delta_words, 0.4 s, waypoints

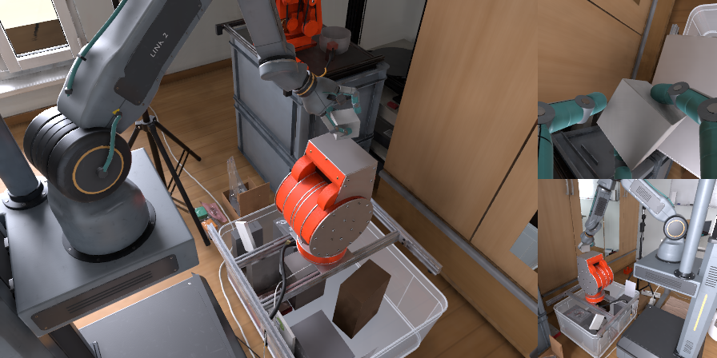R 198 598 844, 72 68 12, -67 73 -11, 55, tips 0 -31 144, 35 14 146, -35 13 146. Camera 1386, 0 69 72, 100 0 0

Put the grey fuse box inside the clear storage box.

R right 33 up 16 near 160 tipnear 2 ccw 7 tipleft 19 close 15t500500500i482496495m519496495
